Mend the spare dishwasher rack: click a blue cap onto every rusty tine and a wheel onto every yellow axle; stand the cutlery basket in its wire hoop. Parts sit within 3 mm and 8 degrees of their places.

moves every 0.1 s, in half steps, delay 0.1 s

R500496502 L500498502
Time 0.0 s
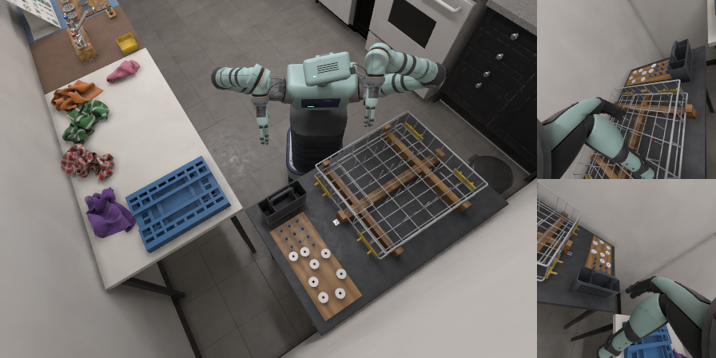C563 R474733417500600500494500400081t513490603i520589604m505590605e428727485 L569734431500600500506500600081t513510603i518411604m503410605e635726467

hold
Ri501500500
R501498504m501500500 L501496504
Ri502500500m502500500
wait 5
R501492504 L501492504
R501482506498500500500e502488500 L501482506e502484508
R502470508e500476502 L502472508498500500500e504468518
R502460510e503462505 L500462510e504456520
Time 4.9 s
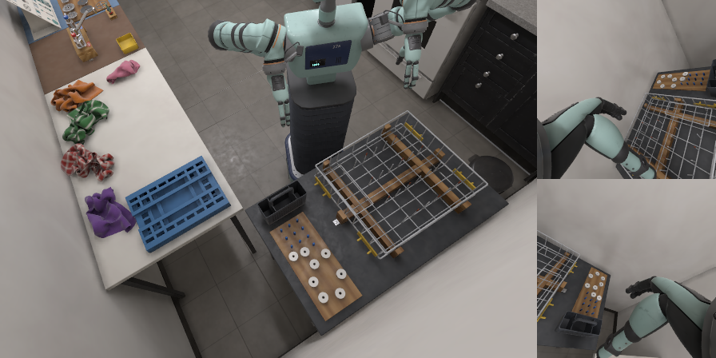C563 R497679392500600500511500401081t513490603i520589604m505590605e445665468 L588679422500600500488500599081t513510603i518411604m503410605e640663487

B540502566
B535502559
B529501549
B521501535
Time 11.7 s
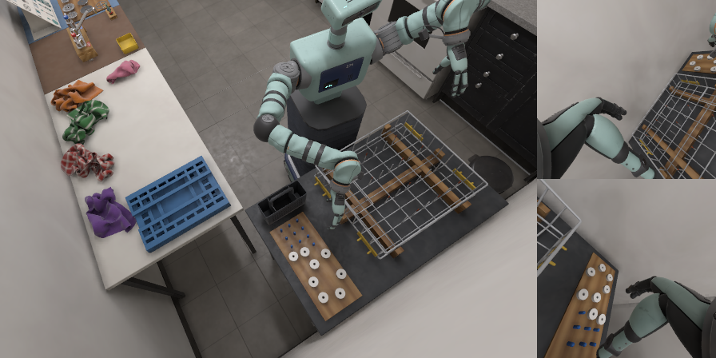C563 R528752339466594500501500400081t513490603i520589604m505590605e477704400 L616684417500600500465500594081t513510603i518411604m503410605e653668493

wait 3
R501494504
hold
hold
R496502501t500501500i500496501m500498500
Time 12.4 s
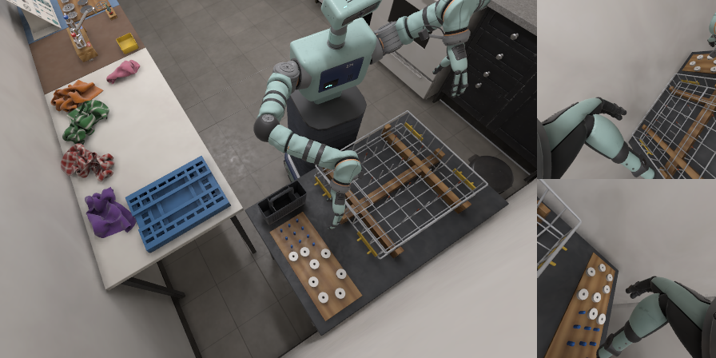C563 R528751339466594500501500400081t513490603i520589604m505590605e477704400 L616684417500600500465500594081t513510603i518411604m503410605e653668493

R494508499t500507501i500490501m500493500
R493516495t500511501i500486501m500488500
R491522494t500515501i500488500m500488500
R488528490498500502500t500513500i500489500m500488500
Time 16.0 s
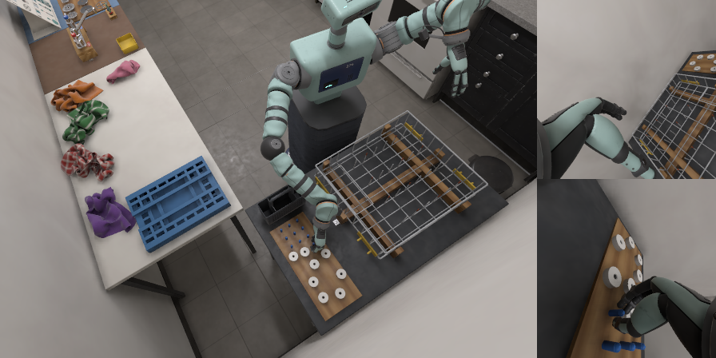C563 R515803326465594499501500400013t512526604i520551605m505552605e480733398 L616684417500600500465500594081t513510603i518411604m503410605e653668493

Rt500503500m500496500
Rt500503500
Rt500503500m500498500
Rt501502499i499498499
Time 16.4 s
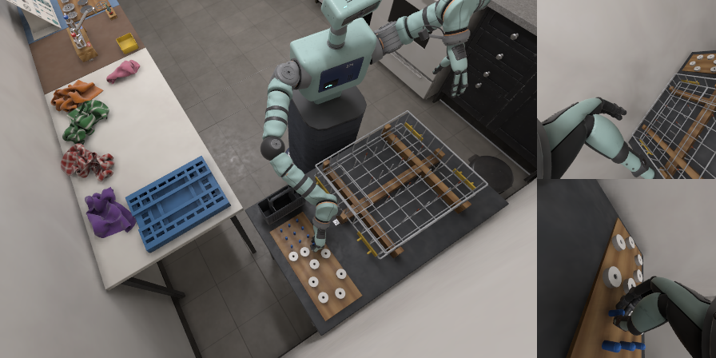C563 R515803326465594499501500400006t512529604i520548606m505547605e480733398 L616684417500600500465500594081t513510603i518411604m503410605e653668493

R501494504t501502499i499497499
R501474504t501503499i499496499m500498499
R503452505
R517432513500494500500
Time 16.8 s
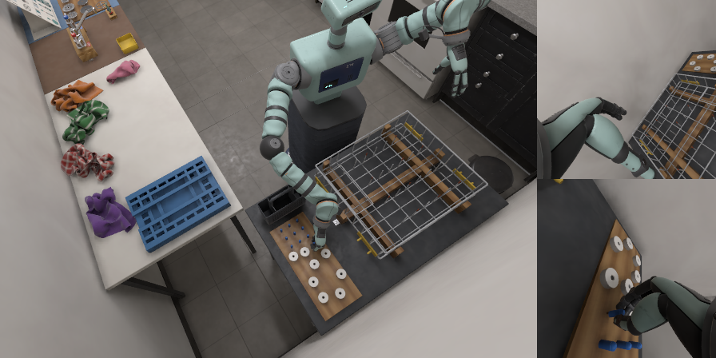C563 R515799326465594499501500400005t513530604i520547605m505546605e479732398 L616684417500600500465500594081t513510603i518411604m503410605e653668493

R535422522500490500500
R553422530500486500500
R569428539500482500500
R574432542500480500500e522462496
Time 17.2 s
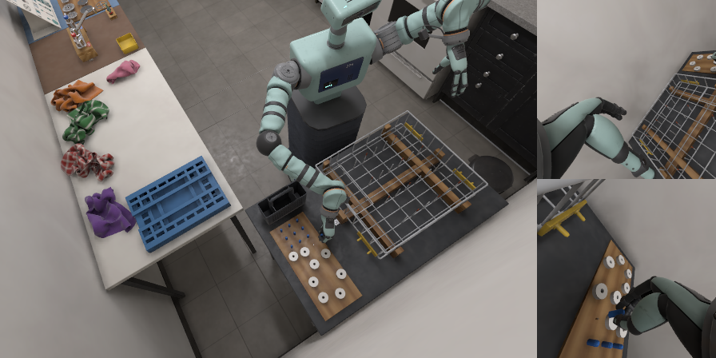C563 R524784331466594496510499401004t513530604i520547606m505545604e477724398 L616684417500600500465500594081t513510603i518411604m503410605e653668493

R574432542500480500500
R574436544502480500500
R576440544502482500500
R581446547500482500500
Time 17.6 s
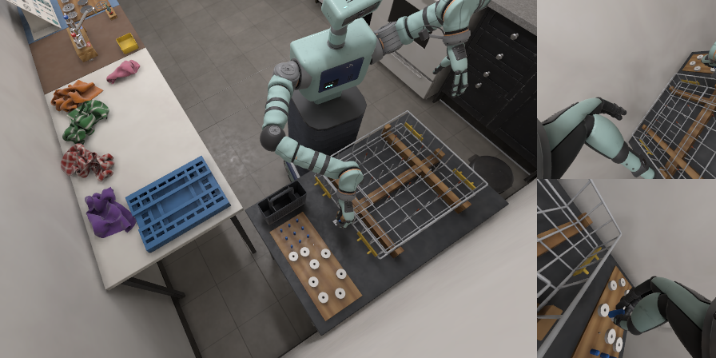C563 R541770340467594491525500403004t513530604i520547606m505545604e481716398 L617684417500600500465500594081t513510603i518411604m503410605e653668493

R583454549500480500500
R587464550500480500500
R589472550500480500500
R592482551502480500500
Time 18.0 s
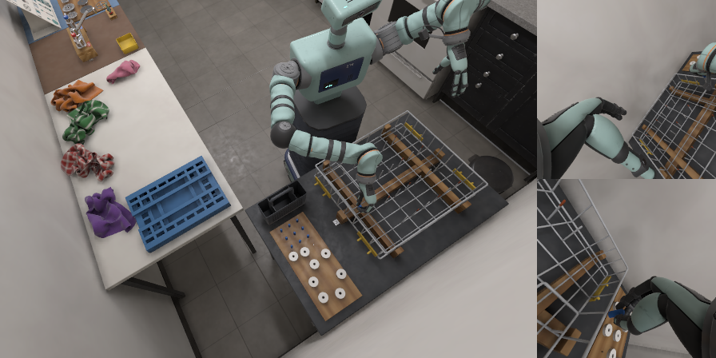C563 R560761350468594486539499408004t513530604i520547606m505545604e491711397 L616684417500600500465500594081t513510603i518411604m503410605e653668493

R590490553502480500500
R590498553500480498500e567500507
R590504551500480498500
R590508551500480498500
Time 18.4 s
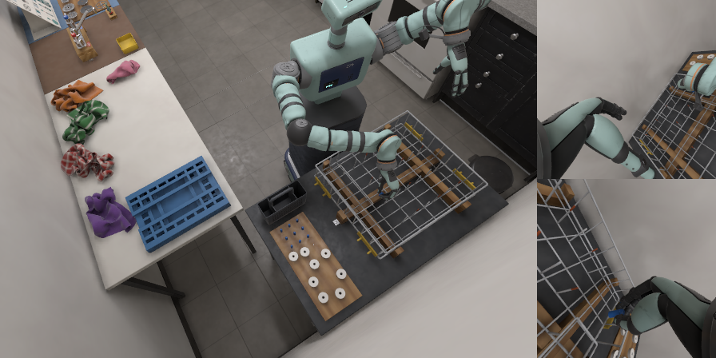C563 R580760361471594482553500415004t513530604i520547606m505545604e505710398 L617684417500600500465500594081t513510603i518411604m503410605e653668493

R590508553500480498500
R590508551500480500500
R587510550500480500500
R579516548500482498500
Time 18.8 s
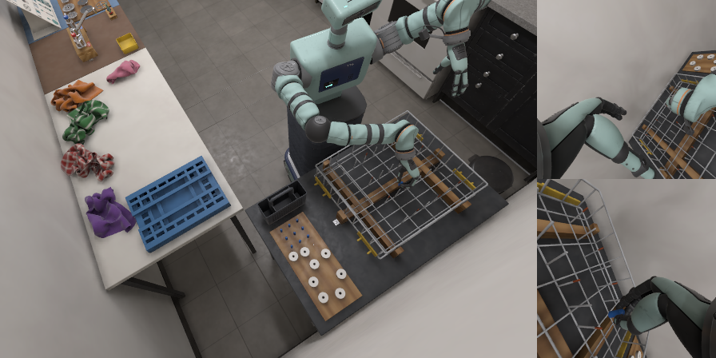C563 R601763372473594478565500424004t513530604i520547606m505545604e520713402 L617684417500600500465500594081t513510603i518411604m503410605e653668493

R565524540500484498500
R540534525500490498500
R515538511
R498524502
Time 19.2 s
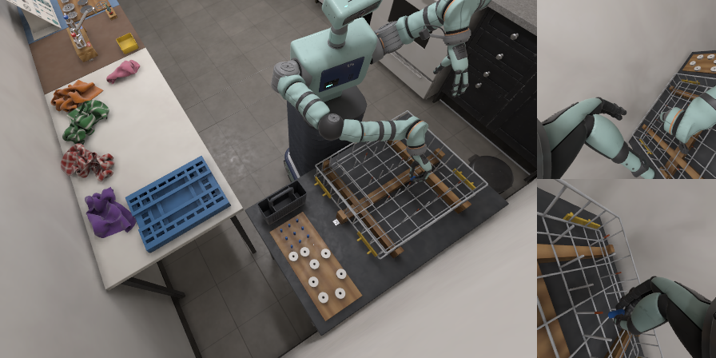C563 R613771379476594475572500430004t513530604i520547606m505545604e532719408 L617684417500600500465500594081t513510603i518411604m503410605e653668493

R496506501
hold
hold
hold
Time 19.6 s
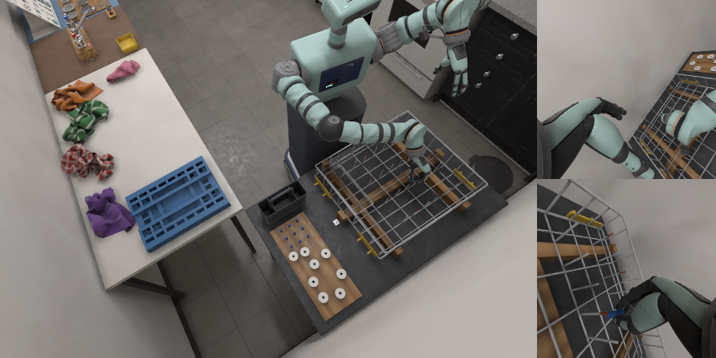C563 R613772379476594475572500430004t512530604i520547606m505545604e532720408 L617684417500600500465500594081t513510603i518411604m503410605e653668493

hold
R494498501
R494498499
Rt500503499
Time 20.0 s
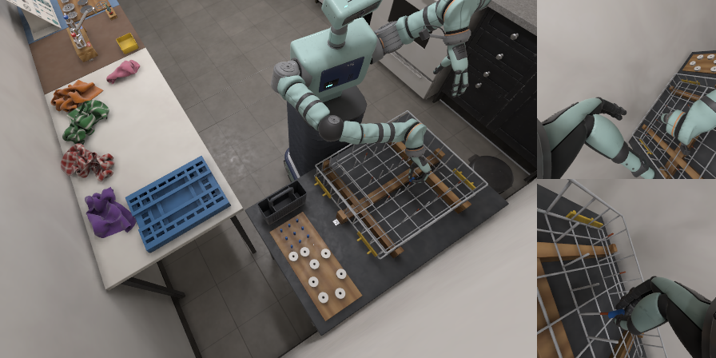C563 R613772379476594475572500430004t512530604i520547606m505545604e532720407 L617684417500600500465500594081t513510603i518411604m503410605e653668493

hold
R496496503
hold
R498496502
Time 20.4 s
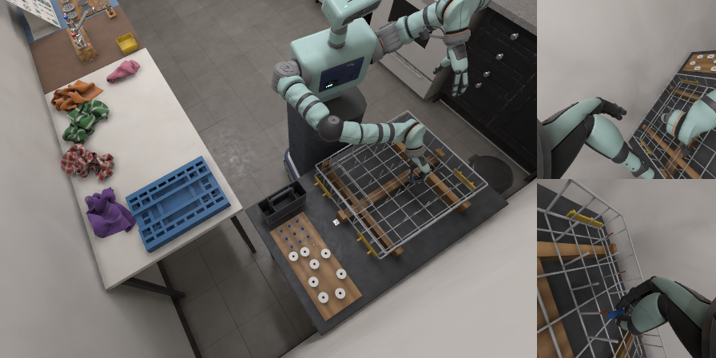C563 R613772379476594475572500430004t512530604i520547606m505545604e532720407 L617684417500600500465500594081t513510603i518411604m503410605e653668493

R502496502
R504500501
R500508502
R496516503t500501500i500498500
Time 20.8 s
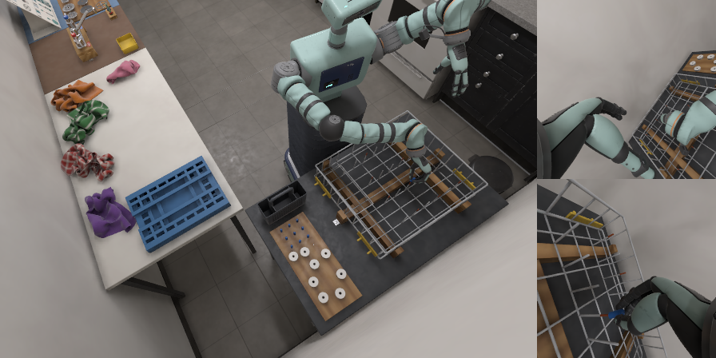C563 R614772379476594475572500430004t512530604i520547606m505545604e533720408 L617684417500600500465500594081t513510603i518411604m503410605e653668493

R495518503t500499500i500499500
R494518501i500501500m500501500
R496514501t500498500i500502500m500502500
R496508501t500498500i500503500m500503500
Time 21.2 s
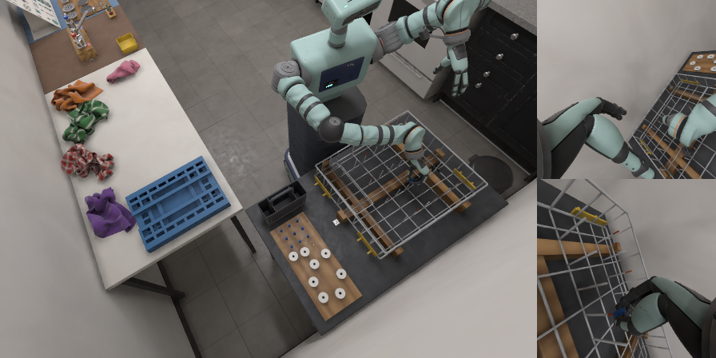C563 R614777379476594475572500430005t511529604i520547606m505546604e533723408 L617684417500600500465500594081t513510603i518411604m503410605e653668493

Rt500497500i500504500m500504500
R496490503t501495500i500507499m500507500
R496474503m500507501e500482500
R500466498
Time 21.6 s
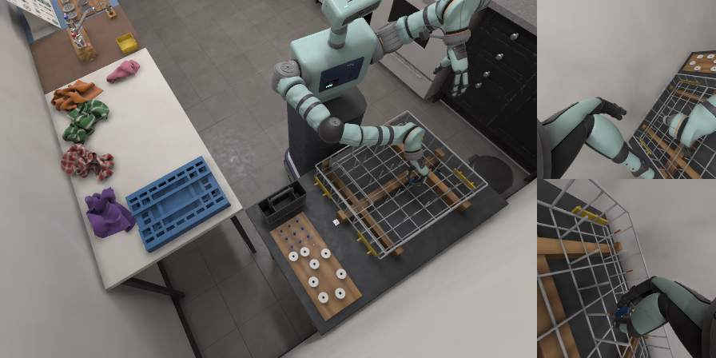C563 R614777379476594475572500430014t512525604i520553605m505551604e533723408 L617684417500600500465500594081t513510603i518411604m503410605e653668493

R505470493i500502500m500503501
R510480490
R514490487
R512496489
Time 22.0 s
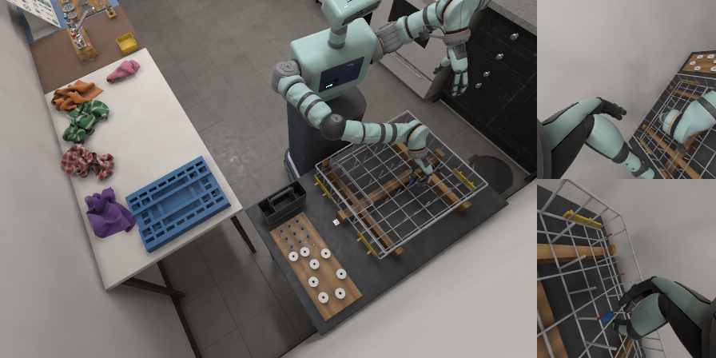C563 R616772377476594476572500430020t512523604i520555605m505555605e534720409 L617684417500600500465500594081t513510603i518411604m503410605e653668493

R505502495
hold
R496500503
hold
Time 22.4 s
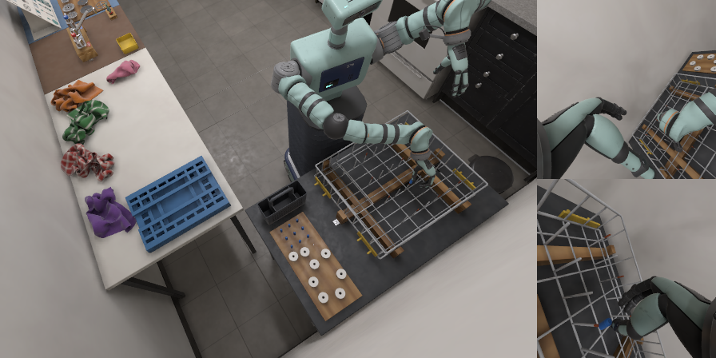C563 R617772376476594475572500430020t512523604i520556605m505555605e537721410 L617684417500600500465500594081t513510603i518411604m503410605e653668493

hold
hold
R496494501
R496492499
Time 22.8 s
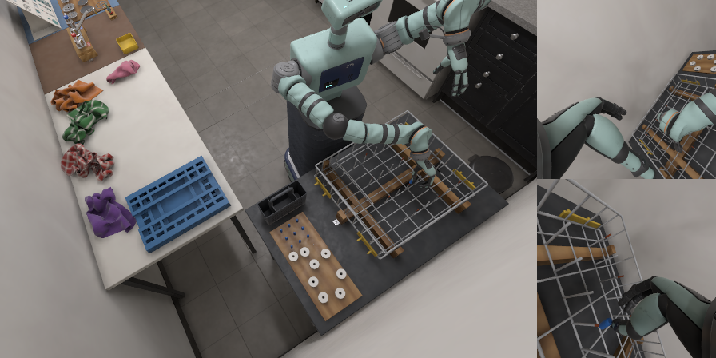C563 R617773376476594475572500430020t512523604i520556605m505555605e537721410 L617684417500600500465500594081t513510603i518411604m503410605e653668493

R493490497
R493488495
R495486497
R496484501
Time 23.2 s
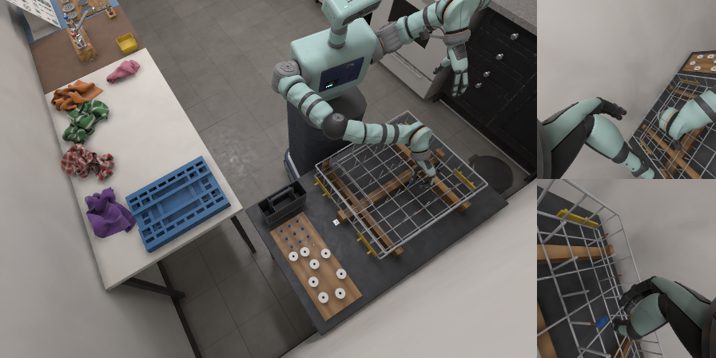C563 R617771375476594475572500430020t512523604i520556605m505555605e536721410 L617684417500600500465500594081t513510603i518411604m503410605e653668493

hold
hold
hold
R504496511
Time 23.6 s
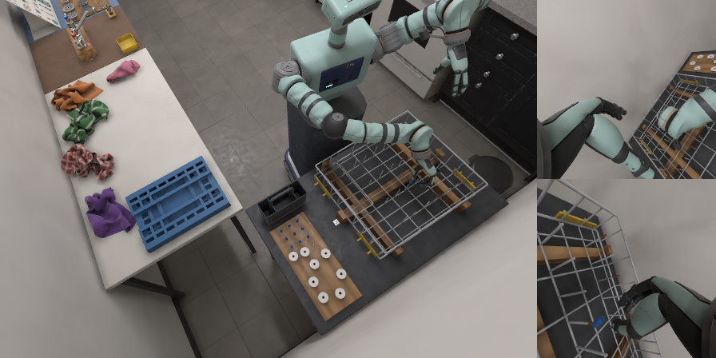C563 R617770375476594475572500430020t512523604i520556605m505555605e536720410 L617684417500600500465500594081t513510603i518411604m503410605e653668493

R513496524
R516498527
R513502526
R510510518
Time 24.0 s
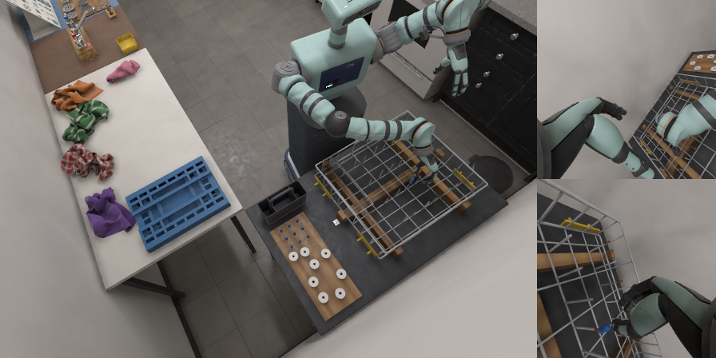C563 R620770379476594475572500430020t512523604i520556605m505555605e538720412 L617684417500600500465500594081t513510603i518411604m503410605e653668493

R504516511
R499520504
R494520499
R491512496
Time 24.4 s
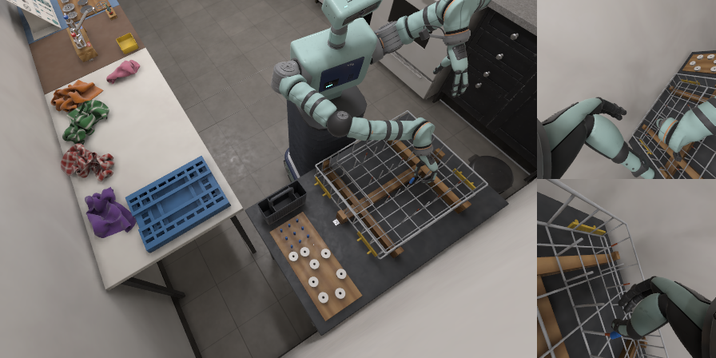C563 R621774381476594475572500430020t512523604i520556605m505555605e540722413 L617684417500600500465500594081t513510603i518411604m503410605e653668493

R491504494
R491500494
R491498496
R491498496
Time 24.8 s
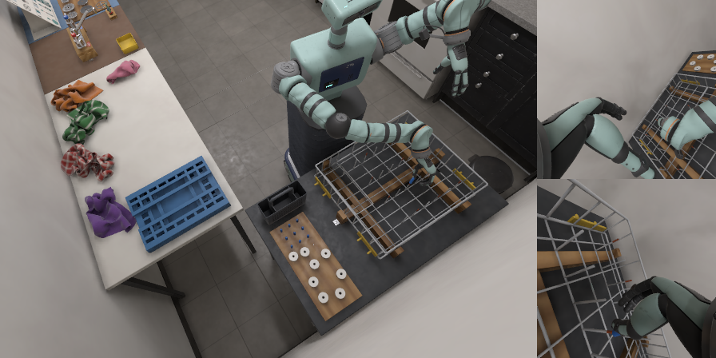C563 R620776379476594475572500430020t512523604i520556605m505555605e539723412 L617684417500600500465500594081t513510603i518411604m503410605e653668493

R493498495
R493496497
R493496497
hold
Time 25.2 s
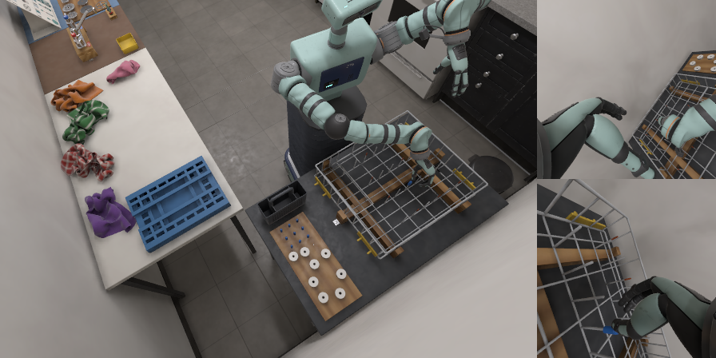C563 R619776378476594475572500430020t512523604i520556605m505555605e538724411 L617684417500600500465500594081t513510603i518411604m503410605e653668493

hold
hold
R499492504
R499488504
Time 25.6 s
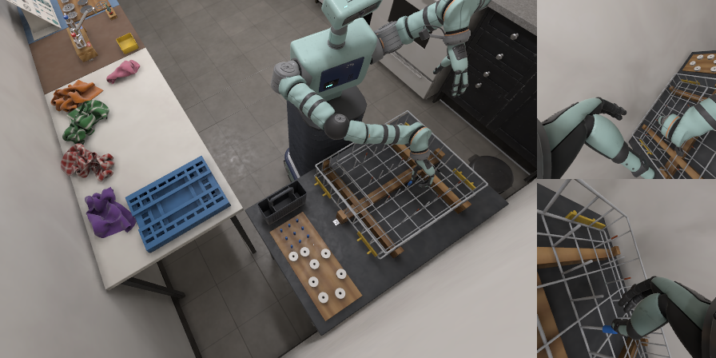C563 R619776378476594475572500430020t512523604i520556605m505555605e538724411 L617684417500600500465500594081t513510603i518411604m503410605e653668493

R496484503
R494480499
R490484492
R487492486
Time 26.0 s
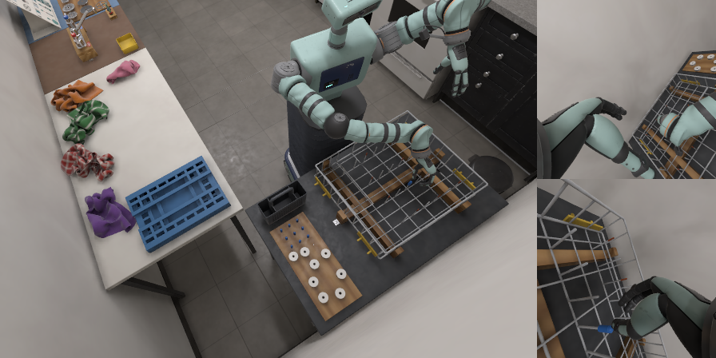C563 R618773378476594475572500430020t512523604i520556605m505555605e538722411 L617684417500600500465500594081t513510603i518411604m503410605e653668493

R490496490
hold
hold
hold
R496504503
